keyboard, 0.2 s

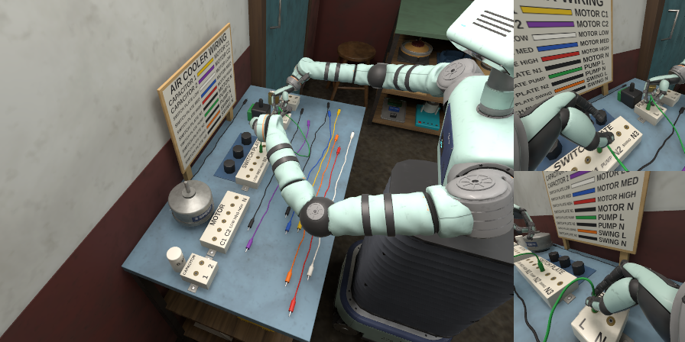R 74 753 1015, -6 69 -72, -100 0 9, 0, tips 16 30 105, 15 46 105, 6 37 55. L 19 676 814, 38 77 51, 82 -1 -58, 12, tips 13 -22 104, 13 -57 105, 5 -37 63. Base. Camera 1581, -1 74 68, 100 2 0

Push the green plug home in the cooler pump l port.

R> d1 r9 w3 z3 thumb 0 -4 0 index -1 5 0 L> a7 r3 s37 k7 q1 j4 x1
